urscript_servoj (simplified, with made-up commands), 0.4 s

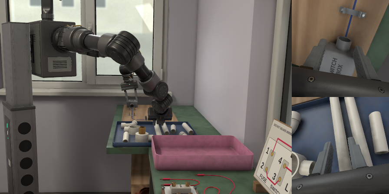R joints 78 83 -124 94 -8 32 -129, 424 -478 56, 41 65 -64, 85 -53 0, 28. L joints 82 9 -98 70 -68 -7 -153, 613 65 70, 14 -14 -98, -83 52 -19, 50. Torso joints 747. Base. Camera -471 -1661 437, 56 81 -17, 82 -57 2
right: servoj([1.3561, 1.4573, -2.1632, 1.6434, -0.1312, 0.5514, -2.2574])
right: rq_move(190)
left: servoj([1.4337, 0.1658, -1.7057, 1.2159, -1.1861, -0.1270, -2.6753])
left: rq_move(139)
set_torso([0.747])
set_base([0.000, 0.000, 0.0000])

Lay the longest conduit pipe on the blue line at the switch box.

right: servoj([1.2649, 1.4026, -2.1768, 1.5859, -0.0175, 0.5575, -2.2391])
left: servoj([1.3872, 0.1554, -1.7324, 1.1725, -1.1322, -0.1426, -2.7107])
set_base([0.000, 0.000, -0.0006])
